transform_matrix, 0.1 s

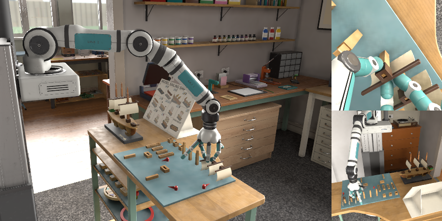R 699 -186 70, 0 0 -100, 6 -100 0, 21, tips 0 -22 147, 113 -37 129, 10 14 147, -9 13 148, -112 -37 130. Base. Camera -27 -1207 703, 42 85 -31, 90 -44 2
matrix: 0.998 0.060 0.002 0.699 0.060 -0.998 -0.003 -0.186 0.001 0.003 -1.000 0.070; gripper: 0.021; thumb: 0.000 -0.022 0.147; index: 0.113 -0.037 0.129; middle: 0.010 0.014 0.147; ring: -0.009 0.013 0.148; little: -0.112 -0.037 0.130
base: 0.000 0.000 0.000

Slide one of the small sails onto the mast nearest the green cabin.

matrix: 0.998 0.059 0.002 0.699 0.059 -0.998 -0.003 -0.186 0.001 0.003 -1.000 0.070; gripper: 0.017; thumb: 0.000 -0.021 0.146; index: 0.113 -0.036 0.129; middle: 0.007 0.010 0.146; ring: -0.010 0.014 0.146
